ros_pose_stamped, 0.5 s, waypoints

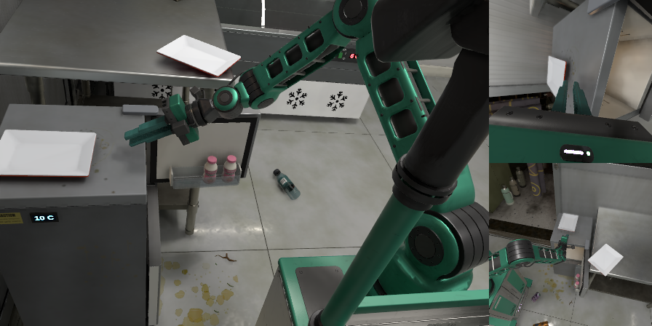R 727 526 789, 0 88 -47, 0 -47 -88, 14. Camera -111 469 1473, 72 -23 -66, -15 -97 17
pose: {position: {x: 0.7271, y: 0.5265, z: 0.7887}, orientation: {x: -0.858, y: 0.001, z: 0.000, w: 0.514}}
gripper: {position: 0.0140}

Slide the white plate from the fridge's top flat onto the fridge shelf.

pose: {position: {x: 0.6916, y: 0.6072, z: 0.7712}, orientation: {x: -0.859, y: -0.002, z: -0.001, w: 0.512}}
